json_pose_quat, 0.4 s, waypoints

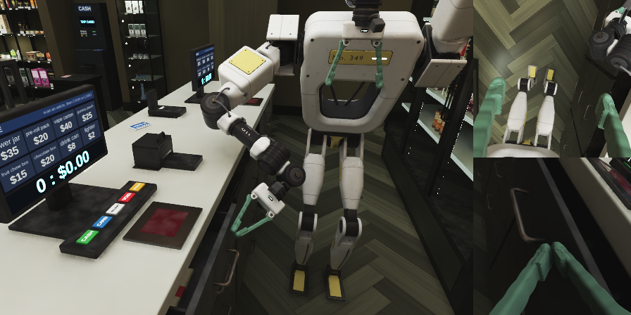R 670 -352 879, 71 -57 -41, -23 -74 63, 0. L 430 -56 1271, 0 0 -100, 0 -100 0, 124. Camera 1344 -220 1459, -88 -17 -44, -19 98 0
{"right": {"position": [0.670, -0.352, 0.879], "rotation": [0.357, 0.840, 0.035, 0.407], "gripper": 0.000}, "left": {"position": [0.430, -0.056, 1.271], "rotation": [0.000, 1.000, 0.000, 0.000], "gripper": 0.124}}

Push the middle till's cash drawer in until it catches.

{"right": {"position": [0.669, -0.398, 0.879], "rotation": [0.378, 0.835, 0.030, 0.398]}, "left": {"position": [0.430, -0.057, 1.271]}}
